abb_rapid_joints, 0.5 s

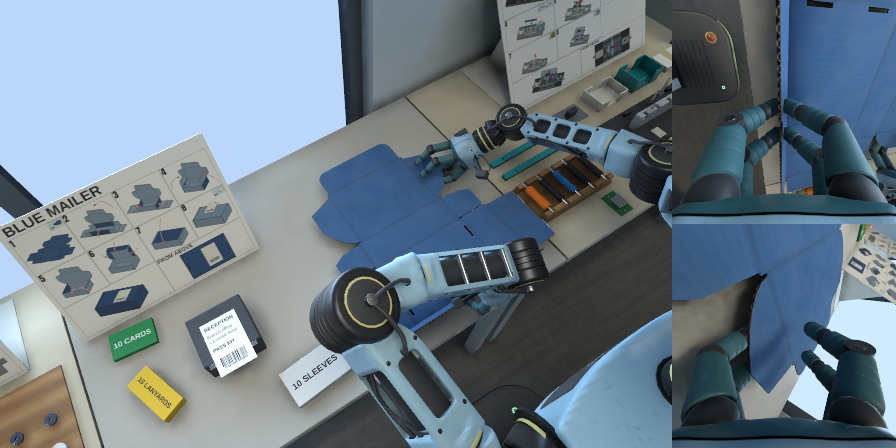R joints 75 33 -91 52 -36 50 97, 657 -121 824, 28 78 -56, 16 53 83, 40, tips 19 -28 131, 19 28 131, -19 28 131, -19 -29 131. L joints 114 16 -110 125 -92 71 108, 347 4 861, 24 0 -97, 97 0 24, 0, tips 19 4 129, 19 -8 130, -19 -7 130, -19 5 131. Torso joints 603. Base. Camera 133 382 1752, 48 -22 -85, -51 -86 -6
T_ROB_R: MoveAbsJ [75.0,33.1,-90.7,51.6,-36.4,49.9,97.5], vmax, fine, tool0;
T_ROB_R: g_MoveTo 40.4;
T_ROB_R: Set_thumb [18.8,-28.2,131.2];
T_ROB_R: Set_index [18.6,28.4,130.9];
T_ROB_R: Set_middle [-18.6,28.4,131.2];
T_ROB_R: Set_ring [-18.6,-28.8,130.7];
T_ROB_L: MoveAbsJ [113.7,15.7,-110.2,124.6,-92.5,70.5,107.9], vmax, fine, tool0;
T_ROB_L: g_MoveTo 0.0;
T_ROB_L: Set_thumb [18.5,4.4,128.9];
T_ROB_L: Set_index [18.6,-7.5,130.5];
T_ROB_L: Set_middle [-18.6,-7.4,130.2];
T_ROB_L: Set_ring [-18.6,4.7,130.7];
Set_torso [602.9];
Set_base [0.0,0.0,0.0];

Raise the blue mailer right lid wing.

T_ROB_R: MoveAbsJ [75.1,32.7,-90.5,50.9,-36.3,49.9,97.3], vmax, fine, tool0;
T_ROB_R: g_MoveTo 40.5;
T_ROB_R: Set_thumb [18.8,-28.1,131.2];
T_ROB_R: Set_index [18.6,28.5,131.6];
T_ROB_R: Set_middle [-18.6,28.6,130.9];
T_ROB_R: Set_ring [-18.6,-27.8,131.7];
T_ROB_L: MoveAbsJ [111.4,13.7,-114.0,125.5,-99.7,68.5,112.5], vmax, fine, tool0;
T_ROB_L: Set_thumb [18.5,-19.0,112.5];
T_ROB_L: Set_index [18.6,31.5,97.0];
T_ROB_L: Set_middle [-18.6,31.4,97.1];
T_ROB_L: Set_ring [-18.6,-35.3,94.7];
Set_base [0.2,0.1,0.0];
